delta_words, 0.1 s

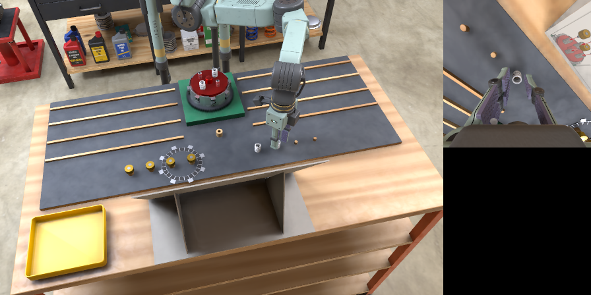R 140 877 705, 0 100 0, -55 0 -83, 27. Base. Camera 926, -2 79 61, 100 3 0

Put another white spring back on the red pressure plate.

R down 6 B500500500
